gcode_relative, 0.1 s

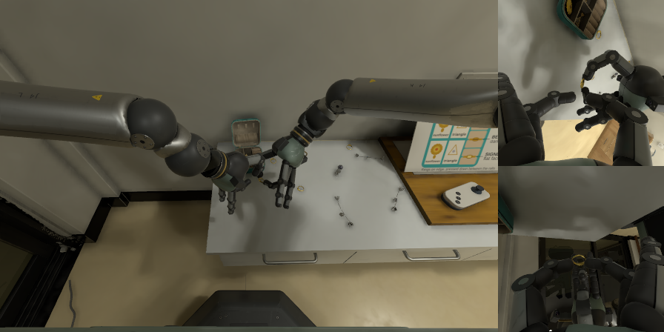R 479 -35 93, -43 63 -64, -84 -54 4, 14, tips 0 -19 129, 23 91 138, 0 13 131, -23 92 138. L 467 -10 124, 36 -50 -79, 44 -65 62, 13, tips 0 16 129, 23 -103 129, 0 -15 131, -23 -103 129. Base. Head 0 50. Camera 131 0 580, 64 0 -77, 0 -100 0

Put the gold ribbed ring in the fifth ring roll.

T1 G91 G1 X-0.7 Y1.0 Z0.3 A0.3 B0.1 C0.2 S0.0
T2 G91 G1 X0.0 Y0.0 Z0.0 A0.0 B0.0 C0.0 S13.4
